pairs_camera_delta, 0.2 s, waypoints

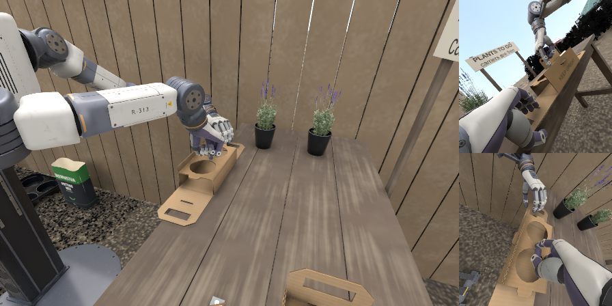R -82 29 656, -14 94 33, 55 -20 81, 0, tips 32 78 95, 29 112 121, 5 40 64, -10 38 59, -22 37 54. L -41 -36 910, 23 97 -2, -39 11 92, 46, tips 15 -16 124, 21 -77 125, 4 -77 125, -12 -78 122, -28 -80 109. Base. Camera 1241, 2 -87 -48

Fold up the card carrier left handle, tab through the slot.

R: position x=-1 y=+9 z=+2 rotation rx=-1.0 ry=-0.4 rz=+0.6 thumb thumb_x=+0 thumb_y=+0 thumb_z=+0 index index_x=+0 index_y=-2 index_z=+1 middle middle_x=+0 middle_y=+0 middle_z=+0 ring ring_x=+0 ring_y=+0 ring_z=-1 little little_x=+0 little_y=-1 little_z=+0 | L: position x=+9 y=-28 z=-21 rotation rx=+0.1 ry=-0.1 rz=+0.0 grip=+1 thumb thumb_x=+0 thumb_y=+0 thumb_z=+0 ring ring_x=+0 ring_y=+0 ring_z=+0 little little_x=+1 little_y=+1 little_z=+1 | base forward=+0 left=+0 turn_left=+0.0
